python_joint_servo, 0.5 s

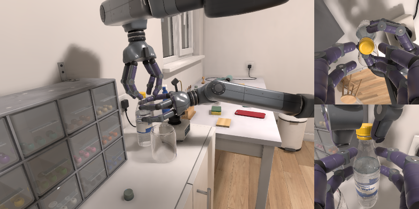R joints 3 4 -21 103 33 -25 63, 756 -3 154, 83 54 -14, 55 -84 0, 32, tips 22 -26 174, 22 26 174, -22 35 175, -22 -36 175. L joints 85 9 -79 42 -100 98 -85, 739 8 227, -7 4 -100, -46 -89 0, 43, tips 22 31 176, 22 -31 176, -22 -31 176, -22 31 176. Torso joints 689. Camera 408 547 390, 44 -84 -32, -89 -44 -7
right.servo_j([0.051, 0.068, -0.361, 1.798, 0.573, -0.435, 1.091])
right.gripper.move(0.032)
right.move_thumb(0.022, -0.026, 0.174)
right.move_index(0.022, 0.026, 0.174)
right.move_middle(-0.022, 0.035, 0.175)
right.move_ring(-0.022, -0.036, 0.175)
left.servo_j([1.485, 0.156, -1.384, 0.741, -1.752, 1.705, -1.482])
left.gripper.move(0.043)
left.move_thumb(0.022, 0.031, 0.176)
left.move_index(0.022, -0.031, 0.176)
left.move_middle(-0.022, -0.031, 0.176)
left.move_ring(-0.022, 0.031, 0.176)
torso.move(0.689)

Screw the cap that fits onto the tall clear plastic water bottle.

right.servo_j([0.049, 0.067, -0.361, 1.801, 0.572, -0.435, 1.092])
right.gripper.move(0.017)
right.move_thumb(0.022, -0.009, 0.167)
right.move_index(0.022, 0.002, 0.166)
right.move_middle(-0.022, 0.001, 0.163)
right.move_ring(-0.022, -0.003, 0.164)
left.servo_j([1.485, 0.158, -1.384, 0.744, -1.752, 1.705, -1.484])
left.gripper.move(0.012)
left.move_thumb(0.022, 0.017, 0.176)
left.move_index(0.022, -0.016, 0.176)
left.move_middle(-0.022, -0.017, 0.176)
left.move_ring(-0.022, 0.017, 0.176)
